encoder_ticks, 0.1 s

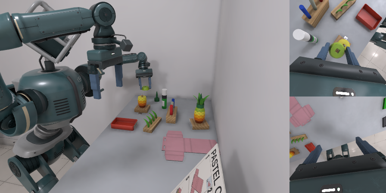R joints 147 24 -115 85 -40 98 -126, 403 -107 358, 0 0 -100, 0 -100 0, 110. L joints 80 121 -73 105 124 -87 -71, 249 515 155, 27 -40 -88, -84 -54 -1, 51. Torso joints 254. Base. Camera 730 -563 535, -39 85 -35, 92 40 -3
3717,2317,745,3015,1591,3165,610,110,2959,3424,1217,3246,3460,1060,1235,51,254,0,0,2048

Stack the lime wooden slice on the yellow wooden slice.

3717,2316,745,3014,1591,3165,609,110,2976,3456,1206,3312,3469,1065,1250,47,254,0,0,2048
